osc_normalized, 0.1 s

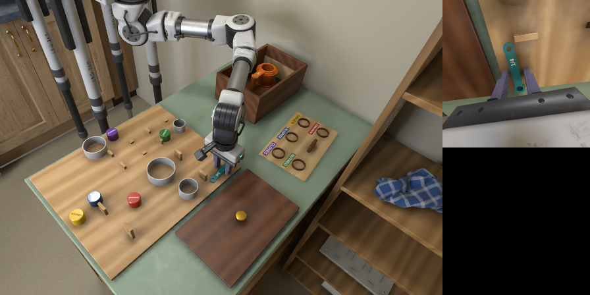R 746 -137 25, -1 6 -100, -100 -2 1, 31. Base. Camera 1053 -613 770, -37 54 -76, 78 62 7

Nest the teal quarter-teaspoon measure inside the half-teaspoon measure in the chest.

[0.000, 0.000, 0.000, 0.000, 0.000, 0.000, 0.74, 0.000, 0.000, 0.000]
